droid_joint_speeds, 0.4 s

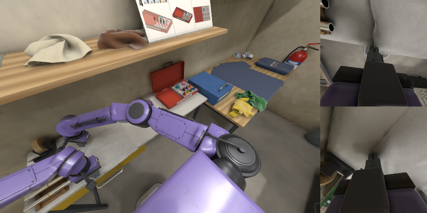R joints 91 -15 63 43 -52 -67 112, 584 149 18, 17 21 -96, -60 -76 -27, 4. L joints 109 42 56 125 68 77 -122, 380 128 27, 0 0 -100, 0 -100 0, 2. Torso joints 732. Base. Head -38 48. Camera 112 -48 617, 53 -41 -74, -62 -79 0

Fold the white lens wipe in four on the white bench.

[-0.03, -0.04, 0.00, -0.09, 0.02, -0.02, -0.04, 1.00, 0.00, 0.00, 0.00, 0.00, 0.00, 0.00, 0.00, 1.00, 0.000, 0.000, 0.000, 0.000, 0.00, 0.00]
